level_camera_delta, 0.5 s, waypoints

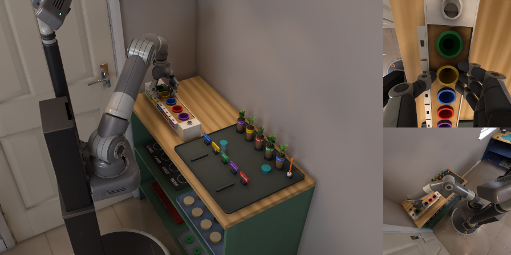R -143 1211 1815, 4 100 1, 88 -4 47, 51, tips 0 -37 176, 30 33 178, 0 38 179, -30 32 178. Base. Camera 1309, 0 62 78, 100 0 0

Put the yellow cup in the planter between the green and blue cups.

R500501499500500500501t500499500i500501500m500500500r500501500 B500500500
